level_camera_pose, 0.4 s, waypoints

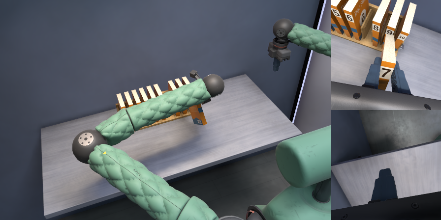R 468 885 1273, 0 100 0, 31 0 -95, 0. L 65 880 1076, -29 75 60, 90 -1 44, 20. Base. Camera 1067, -5 66 75, 100 8 0
R617721568500600500531500405000 L516720519471575560590499544020 B500500500

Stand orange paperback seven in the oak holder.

R617721568500600500532500405000 L499721511470531590595500532014
